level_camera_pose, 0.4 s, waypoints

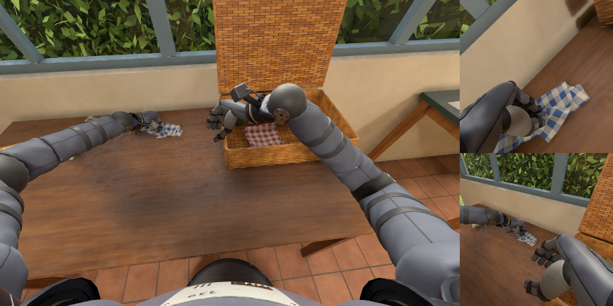R -45 355 356, -55 82 -15, -37 -9 93, 35, tips 15 22 124, 21 72 126, 4 72 126, -12 73 122, -28 74 109. L -327 567 583, 3 98 21, -15 21 -97, 0, tips 15 -39 125, 22 -51 126, 3 -51 126, -12 -47 122, -28 -49 110. Base. Head 0 52. Camera 594, 0 79 62, 100 0 0
R489589339445582485463491593035t500500500i500500500m500500500r500500500l500500500 L418642396503598521485521403000t500500500i500500500m500500500r500500500l500500500 B500500500 E500500

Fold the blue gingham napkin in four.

R489589339446583485463492593035 L418640395503598521485521403000t502479492i498512495m501506497r500499500l501499500 E499500
